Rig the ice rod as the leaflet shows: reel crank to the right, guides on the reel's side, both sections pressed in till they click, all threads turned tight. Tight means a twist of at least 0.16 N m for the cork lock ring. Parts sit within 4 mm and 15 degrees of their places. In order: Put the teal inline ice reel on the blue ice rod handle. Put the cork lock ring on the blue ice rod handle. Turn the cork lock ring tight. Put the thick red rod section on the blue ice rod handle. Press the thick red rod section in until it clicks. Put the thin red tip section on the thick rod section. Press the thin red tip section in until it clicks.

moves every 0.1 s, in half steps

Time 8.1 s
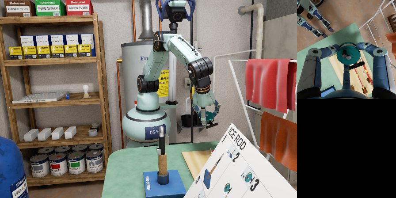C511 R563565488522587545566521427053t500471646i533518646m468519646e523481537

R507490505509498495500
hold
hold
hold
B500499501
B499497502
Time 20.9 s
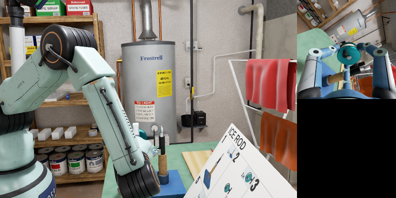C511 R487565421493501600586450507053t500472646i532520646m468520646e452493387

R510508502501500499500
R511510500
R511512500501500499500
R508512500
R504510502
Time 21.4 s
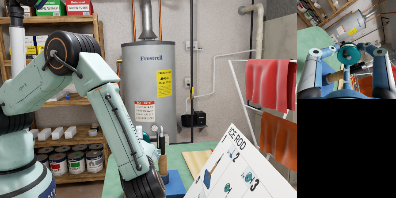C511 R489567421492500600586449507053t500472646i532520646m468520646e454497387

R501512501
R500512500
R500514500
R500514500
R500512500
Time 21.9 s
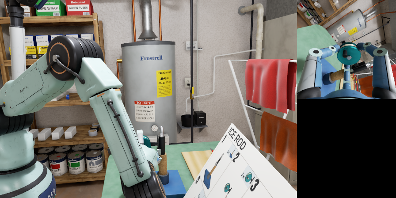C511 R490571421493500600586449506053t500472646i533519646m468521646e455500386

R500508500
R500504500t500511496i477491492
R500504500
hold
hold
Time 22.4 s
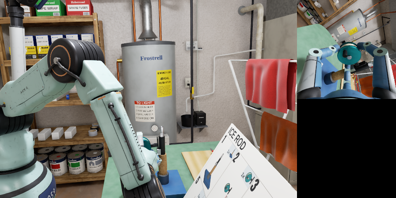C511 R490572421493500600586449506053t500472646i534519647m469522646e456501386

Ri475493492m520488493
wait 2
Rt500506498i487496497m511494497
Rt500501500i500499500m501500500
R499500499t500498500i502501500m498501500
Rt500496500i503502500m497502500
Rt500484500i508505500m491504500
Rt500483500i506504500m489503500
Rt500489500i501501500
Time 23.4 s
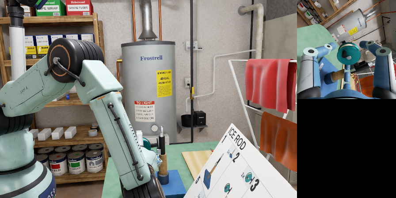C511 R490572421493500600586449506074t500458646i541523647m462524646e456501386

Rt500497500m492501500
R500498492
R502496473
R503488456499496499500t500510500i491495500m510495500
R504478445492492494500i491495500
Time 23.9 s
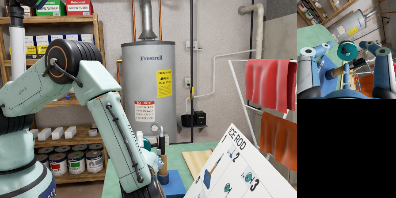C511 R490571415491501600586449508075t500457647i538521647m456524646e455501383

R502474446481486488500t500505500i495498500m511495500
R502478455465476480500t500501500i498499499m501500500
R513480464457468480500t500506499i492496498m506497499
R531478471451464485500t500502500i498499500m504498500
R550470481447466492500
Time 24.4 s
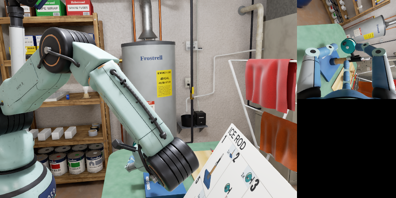C511 R491566404474530592573444539054t500466646i529517646m467519646e452494386

R570460490445470496500m502499501
R579456503443478498500m501499500
R582460515444484492500
R580472522447488487500
R577490530453490484500
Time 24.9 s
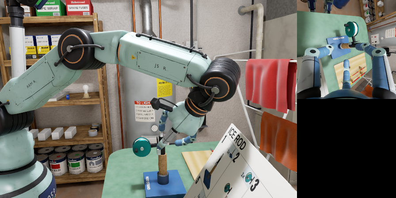C511 R513556403460575553557475578054t500465646i530517647m469517646e458494400

R574514535458488479500
R572540542466486475500
R567564549471482472500
R563582553474478469500
R561590560476474468500
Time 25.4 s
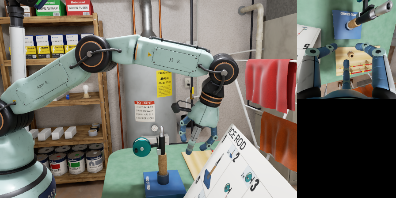C511 R532569413475595520540491591054t500465646i530517647m469517646e464497415

R560588567479470468500
R554578567481468468500
R542560557486474473500
R527540541491482481500
R515524525495488488500
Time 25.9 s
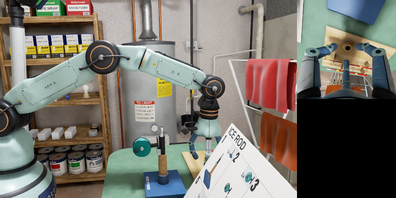C511 R545586427495600502516498599054t500465646i530517647m469517646e466499427

R508512514497494494500
hold
hold
R500502500
hold
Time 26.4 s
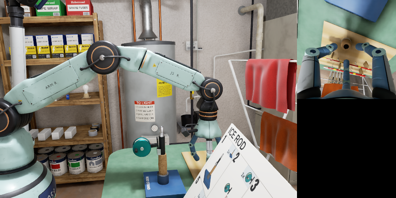C511 R547588429499600500513500599054t500465646i530517647m469517646e466499428

hold
hold
R500514500
R500526500499498499500
R499536499
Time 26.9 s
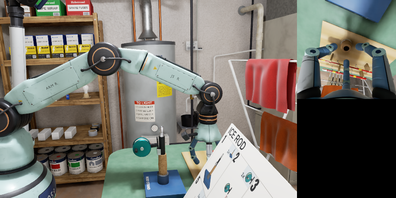C511 R547592429499600500512500599054t500465646i530517647m469517646e466500428

R497538500
R499536501
R500530500
R500522500
R500516500
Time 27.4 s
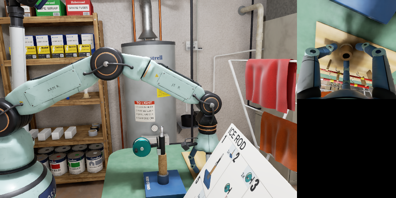C511 R547601429500600500512500599054t500465646i530517647m469517646e468504428

R500510500
hold
hold
Rt500505500i496497500m504498500
hold
Rt500505500i495497500m504498500
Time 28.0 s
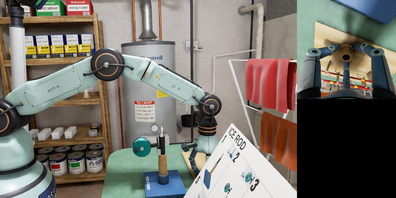C511 R547601429500600500512500599046t500469646i527515647m473516646e468504428

Rt500505500i495498500m504498500
Rt500505500i495498500m504498500
Rt500505500i495497500m504498500
Rt500505500i496497500m504498500
Rt500505500i496497500m504498500
Rt500501500i499499500m500499500
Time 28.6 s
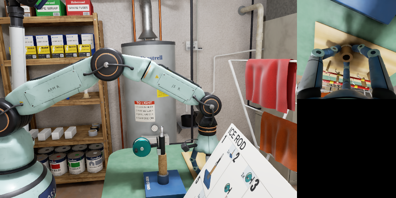C511 R547601429500600500512500599033t500476647i521512647m477513647e468504428

Rt500506497i492495496m507496497
Rt500511495i485491492m514492493
Rt500516493i480488489m519489490
Ri481489490
hold
hold
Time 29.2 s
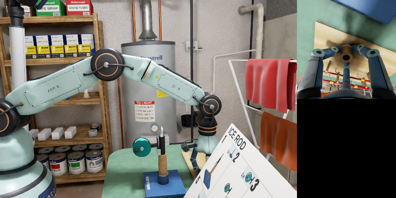C511 R547601429500600500512500599030t500478646i519511646m479512646e468504428

R500478500
R500454500
R496430498500498500500
R492416497500494500500
R482402495500486500500
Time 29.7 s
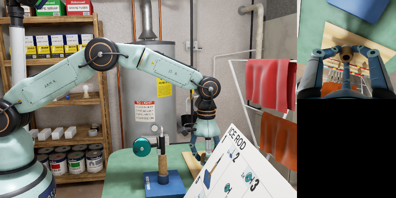C511 R546585429500600500508500600030t500478646i519511646m479512646e464497428

R471394492500478500500
R461390490501474501500
R452390490501470501500
R442398488500468500500
R433412489499466501500
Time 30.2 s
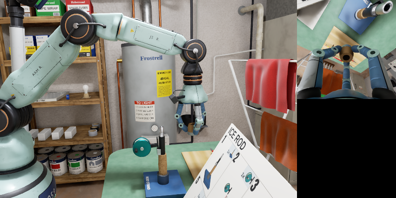C511 R532556426501600500481500598030t500478646i519511646m479512646e450476427

R416428488500460503500
R404446488500456503500
R413466488500460503500
R430482492500470503500
R456492497500482503500
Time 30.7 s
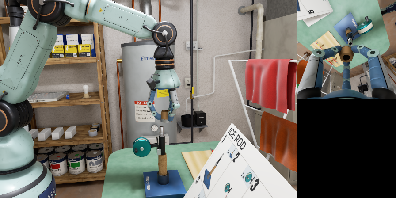C511 R512546424500600500451500587030t500478646i519511646m479512646e429460426

R476496498500490500500
R490500498500494500500
R497500500500498503500
hold
hold
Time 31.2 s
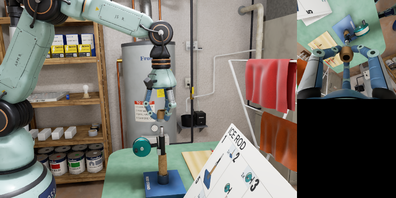C511 R509545423500600500447500585030t500478646i519511646m479512646e426459426

hold
R499508499
R496516498
R496520498
R494522497
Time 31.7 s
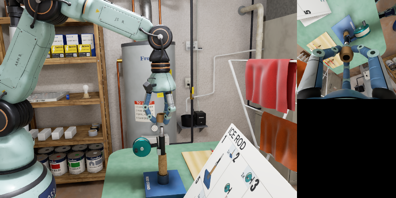C511 R508548423500600500447500585030t500478646i519511646m479512646e426459426

R496524498
R499524499
R500524500
R500522500
R499520501
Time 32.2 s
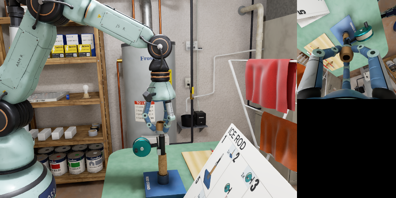C511 R507555423499600500447500585030t500478646i519511646m479512646e428460426

R500518500
R500514500
R500512500
R500510500
R500508500
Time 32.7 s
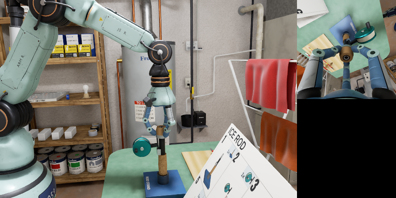C511 R507559423499600500447500585030t500478646i519511646m479512646e429461426

hold
hold
R497502500500542500500t500513494i484490492m516491493
R497502500500584500500i485490492m515492493
R497502500500598500500t500512495i485491493m514492494
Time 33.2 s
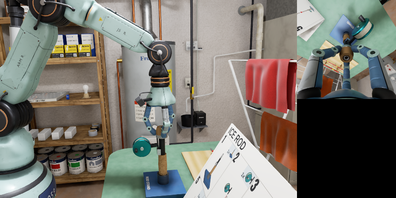C511 R507559423500600500484500599030t500478646i519511646m479513646e429460426

R499502501500602500500t500511495i486492493
R499502501500602500500m513492494
R499502501500600500500
R499502501499600501500i487492494
R499502501499600501500
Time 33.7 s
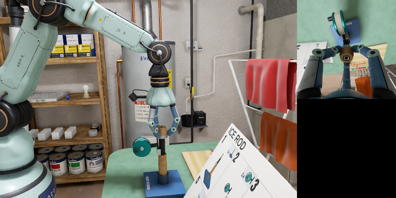C511 R507559423500600500571500570030t500478646i519511646m479513646e429460426

R499502501500600500500
R499502501500600500500
R499502501500598500500t500510496m512492495
R499502501499600501500
R499502501499602501500
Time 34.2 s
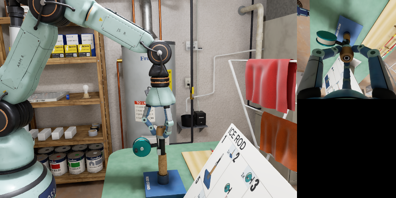C511 R507559423500600500600500493030t500478646i520512646m479513646e429460426

R500502500500602500500
R500502500500600500500
R499502501499600501500
R499502501499598501500
R499502499500590500500i486493494m511490495
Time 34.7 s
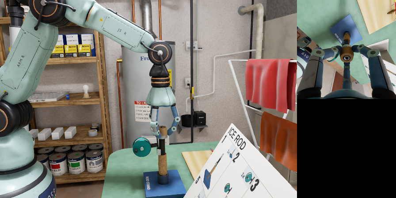C511 R508559423500600500544500410030t500478646i520511646m479513646e430461426

R497502500500558500500
R499502501500520500500
hold
hold
R497502500499500501500t500507497i489495496m508493496
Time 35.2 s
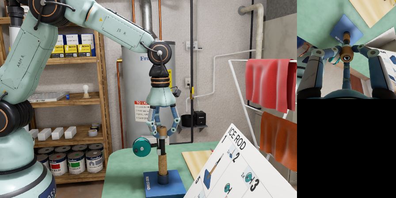C511 R508559423500600500527500404031t500478646i520512646m479513646e429461426

Rt500503499i496498499m503498499
Rt500499500i501501500m499501500
R497502500501492501500t500497500i502502500m497501500
R497502500501460501500t500495500i504502500m495502500
R500502500500426500500t500492500i506503500m494503500
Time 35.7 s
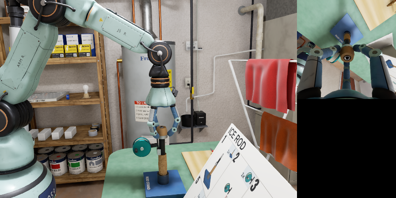C511 R507559423500600500539500408038t500474646i523514647m476514646e429461426

R500500500500412500500i506503499m496502500
R499500499500412500500i504502500
R500500497501410499500i501500500
R501500499501410501500
R500500500501410501500
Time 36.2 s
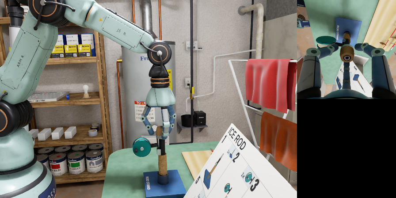C511 R507559423500600500597500477048t500468646i528516646m473516646e429461426

R500500500501418499500
R499502499500448492500
R499504499501480483500
R499506499502494473500
R497508500506496468500
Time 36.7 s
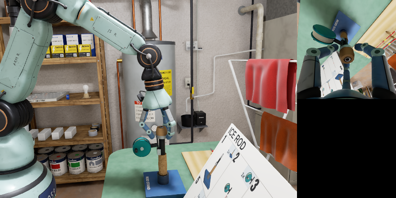C511 R508560423512599502599488511048t500468646i528516646m473516646e424458426

R497508500504496466500
R499508501504498466500
R499508501504498472500
R499506499504498478500t500504500i496498500m503498500
R499504499
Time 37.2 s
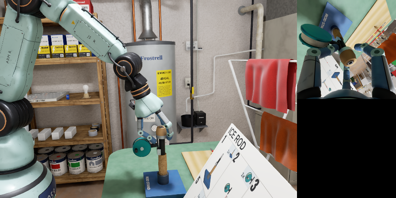C511 R508562423540591506591460512044t500470646i526515646m474515646e415454426

Rt500504500i496498500m503498500
Rt500501500i496498500m503498500
Rt500499500i496498500m503498500
Ri496498500m503498500
Ri496498500m503498500
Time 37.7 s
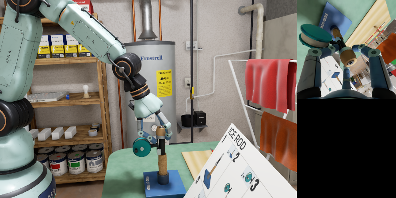C511 R508562423540591506591460512037t500470646i521512647m478512646e414453426

Ri500501500m503498500
Rm504498500
R500500500499508499500t500503499i495497498m503498499
R500500500499518499500t500507498i490494496m507496496
R499500501500526500500t500510497i485491494m512493494
R499500501500532500500t500510497i485493494m512492494
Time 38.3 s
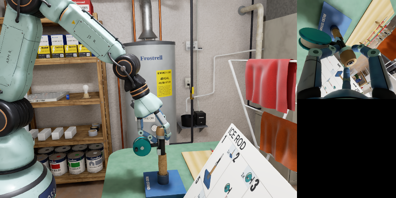C511 R508563423541591501591459501032t500475645i521511646m480512646e414453426

R499500501500532500500t500506498i485493493m513492494
R497500500500534500500i485494493
R497500500500536500500
R497500500500536500500m513493494
R497498500500534500500i484494493
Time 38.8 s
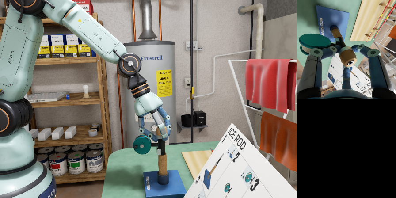C511 R508563423539591490588459475031t500475645i521511646m481511646e415454428

R497498500500534500500
R499500501500534500500
R499500501500534500500m512495495
R497500503499534499500
R497500503499536499500m511497495
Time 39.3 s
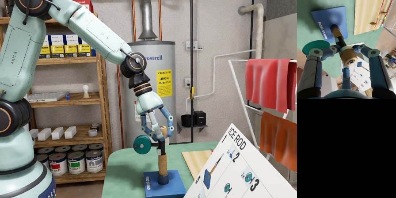C511 R507563422534591477574459446031t500476645i521514647m482510645e417455430

R500498503500536500500
R500498503500534500500
R499500501500528500500t500504499i482491492m512497495
R496500501500522500500t500502499i486494494m509498496
Rt500501500i495498499m503499499
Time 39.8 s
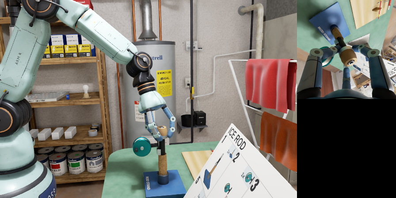C511 R508563422526591469556459428030t500476645i521513647m482511645e421456432

R497498500500504500500t500498500i501501500m499500500
Rt500496500i503502500m497501500
Rt500494500i504503499m496502500
R500498500504494504500t500491501i508505499m490506500
R500496500510490510500t500494501
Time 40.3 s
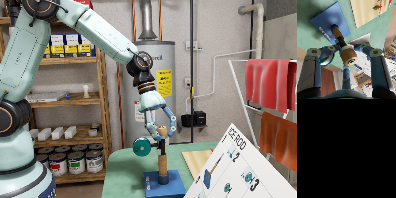C511 R507562422525592470556461427043t500469645i527516647m477513646e421456432

R501494499512486516500t500496501i504502500m493504501
R504492499516482518500
R504492499519480521500
R504492499518482519500
R504492499518482519500
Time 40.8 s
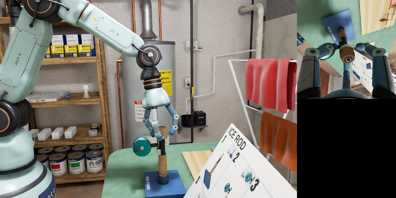C511 R508560423512598487572482433054t500466646i531518647m470517647e424458429

R503492500518482519500
R503492500516484515500
R503494500512488513500
R501498499507492507500
R500500500
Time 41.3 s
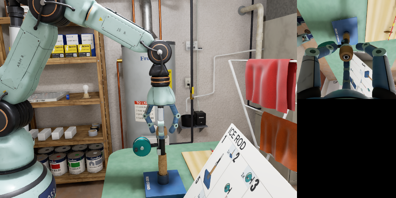C511 R508559423500600500582500443054t500466646i531518647m470517647e429460426

hold
hold
R501500499500458500500t500504501i496497500m504498500
R501500499500416500500
R500500500500402500500t500500501i499499500m501499500
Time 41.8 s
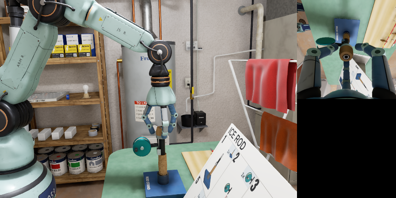C511 R508558423501600500592500462050t500468647i529517647m472516647e429460426

R500500500500400500500t500505498i494497498m507496498
R500500500500402500500t500501500i498499500m501499500
R500500500500402500500t500501500
R500500500500402500500m498501501
R500500500500400500500
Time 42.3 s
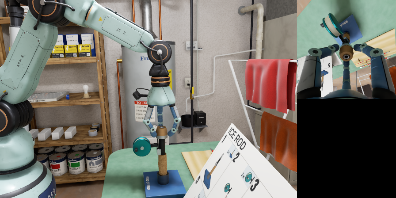C511 R508558423501600500585499553043t500470647i526515646m475514646e429460426

R500500500500400500500
R500500500500402500500
R500500500500402500500
R500500500500402500500
R500500500500402500500
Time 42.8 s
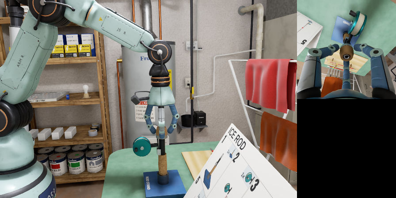C511 R508558423500600500496500600043t500470647i526515647m474515647e429460426

R500500500500400500500
R500500500500400500500
R500500500500400500500
R500500500500400500500
R500500500500408500500t500505500i496498500m505498500
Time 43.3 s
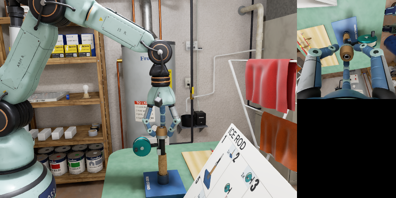C511 R508558423500600500416500554043t500470647i526515647m474515647e430461426

R500500500500444500500
Rt500505500i496497500m505497500
Rt500505500i496497500m505497500
Rt500505500i495497500m501499500
Rt500502499i496498498m504498498
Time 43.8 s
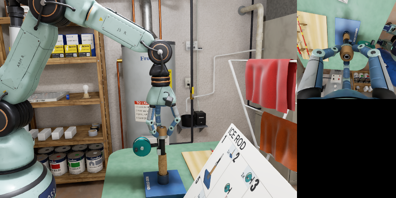C511 R508558423500600500405500532033t500476647i521512647m478513647e429461426

R500502500500508500500t500507496i490495495m510494495
R500502500500546500500t500509496i488493494m514492494
R500500500500586500500m512492494
R500500500500604500500
R500500500500606500500t500510496i486494494m513491494
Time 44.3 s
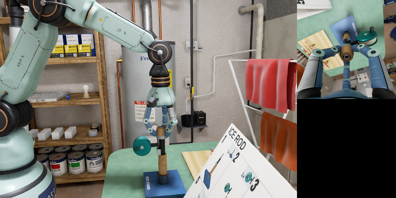C511 R508559423500600500435500576031t500477646i521511646m480512646e430461426

R500500500500610500500t500511495i484493493m514490493
R500500500500608500500t500513495i483493492m516490492
R500500500500606500500
R500500500499606501500
R500500500499608501500m515489492
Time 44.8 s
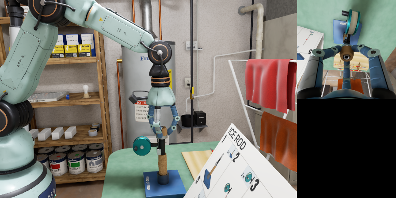C511 R508559423500600500542500591030t500477646i521511646m481512646e430461426

R501500501500608500500
R500500500500606500500
R500500500500608500500
R501500501499610499500
R501498501499608499500
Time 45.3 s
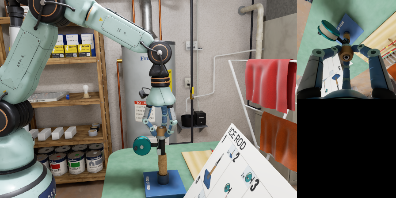C511 R508559423500600500599500511030t500477646i521511646m480511646e429461426

R500500500500608500500
R500500500500608500500
R500498500500608500500
R500500500500606500500
R501500499500606500500
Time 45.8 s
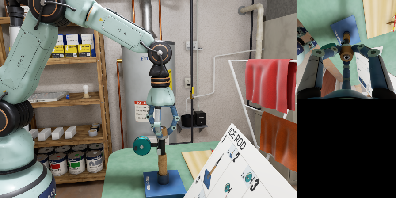C511 R508559423500600500569500427030t500477646i520511646m480511646e430461426

R500498500500608500500
R500498500499608499500
R500500500499610499500
R500500500500608500500
R501498499500608500500
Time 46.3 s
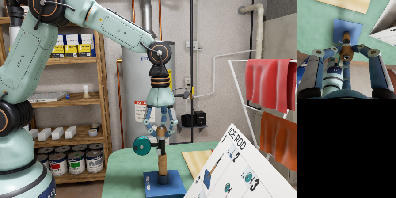C511 R508559423500600500463501407030t500477646i520511646m480511646e429461426

R501498499500608500500
R500500500500608500500
R500500500499610501500
R500498500499600501500
R500498500500562500500
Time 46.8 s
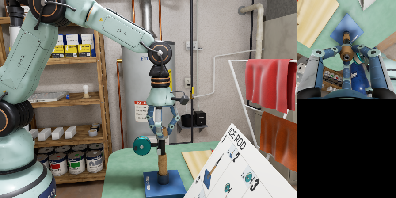C511 R508559423500600500404500471030t500477646i520511646m480511646e430461426

R500498500500522500500
hold
hold
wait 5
Rt500507498i492496497m508495497
R500496500500502500500t500499500i499500500m501500500
